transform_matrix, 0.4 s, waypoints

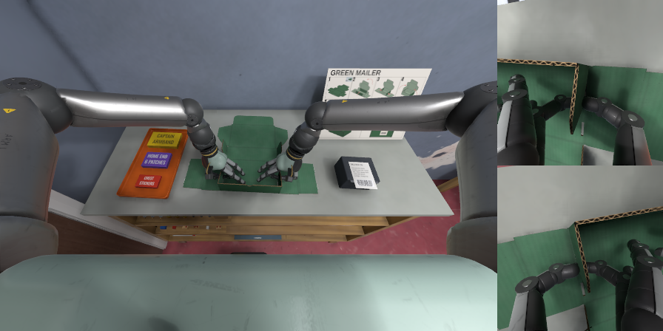R 463 -120 841, -11 23 -97, 14 97 22, 0, tips 0 -10 126, 23 78 145, 0 6 131, -23 78 145. L 468 103 838, -17 -21 -96, 8 97 -22, 0, tips 0 11 129, 23 -87 141, 0 -5 130, -23 -78 145. Base. Head 0 57. Camera 125 0 1465, 54 0 -84, 0 -100 0
right matrix: -0.984 0.141 -0.112 0.463 0.111 0.966 0.234 -0.120 0.141 0.217 -0.966 0.841; gripper: 0.000; thumb: 0.000 -0.010 0.126; index: 0.023 0.078 0.145; middle: 0.000 0.006 0.131; ring: -0.023 0.078 0.145
left matrix: -0.982 0.084 -0.167 0.468 0.118 0.971 -0.207 0.103 0.145 -0.223 -0.964 0.838; gripper: 0.000; thumb: 0.000 0.011 0.129; index: 0.023 -0.087 0.141; middle: 0.000 -0.005 0.130; ring: -0.023 -0.078 0.145
base: 0.000 0.000 0.000
head: 0.000 0.994

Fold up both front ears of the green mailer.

right matrix: -0.984 0.145 -0.103 0.464 0.117 0.964 0.238 -0.119 0.134 0.222 -0.966 0.833; thumb: 0.000 0.002 0.121; middle: 0.000 -0.019 0.109
left matrix: -0.983 0.085 -0.160 0.469 0.119 0.969 -0.218 0.102 0.136 -0.233 -0.963 0.830; thumb: 0.000 -0.004 0.119; index: 0.023 -0.089 0.140; middle: 0.000 0.018 0.111; ring: -0.023 -0.078 0.146
